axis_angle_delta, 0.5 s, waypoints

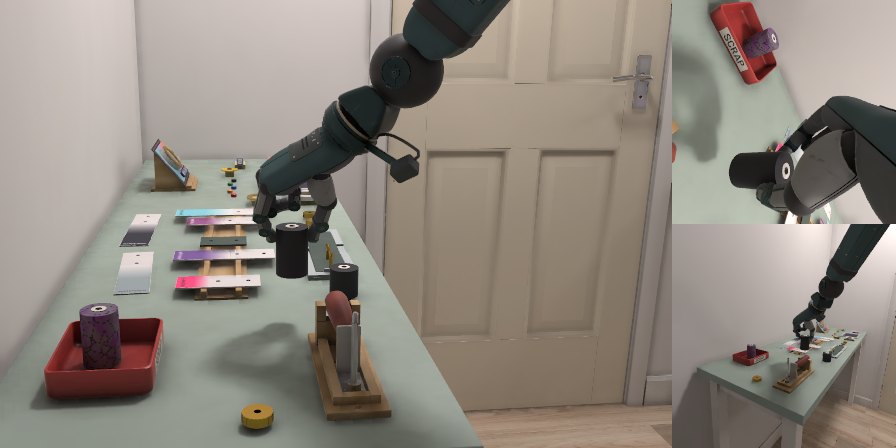R 486 -474 912, -13 -42 -90, 96 -29 0, 20, tips 15 22 124, 15 69 125, 7 44 63. Base. Camera 784 318 1147, -40 -88 -26, -91 41 1

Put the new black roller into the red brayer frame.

position: 1.0 14.4 4.3; rotation: -0.01 0.03 1.00 11.5; gripper: 0.4; thumb: 0.1 1.5 -0.3; index: 0.2 -1.5 -0.4; middle: 0.0 0.0 0.0
base: 0.0 0.0 0.0
